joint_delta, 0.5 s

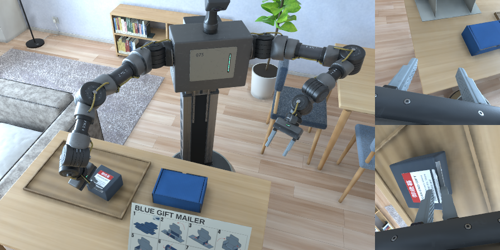R joints 94 49 -135 49 -75 42 -143, 466 -584 115, -26 22 -94, 72 -60 -34, 14. L joints 102 56 -112 126 -31 -13 -79, 525 192 259, 45 -56 -69, -78 -63 0, 70. Torso joints 771. Base. Camera 1328 -338 1227, -71 13 -69, 17 98 1

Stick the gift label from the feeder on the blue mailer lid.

R500499499499500501499486 B500500500
